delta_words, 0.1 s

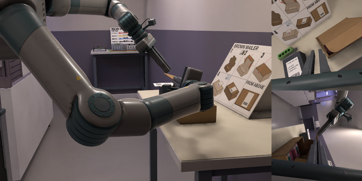R 145 191 1082, -13 0 99, 30 -95 3, 2. L 132 177 1294, 63 78 -1, -26 19 -95, 14. Base. Camera 350, 0 20 98, 100 2 0

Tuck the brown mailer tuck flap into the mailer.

R left 1 down 9 tipaway 1 tipright 14 close 2 L right 6 up 15 near 19 tipaway 6 cw 11 tipleft 4 B500500500
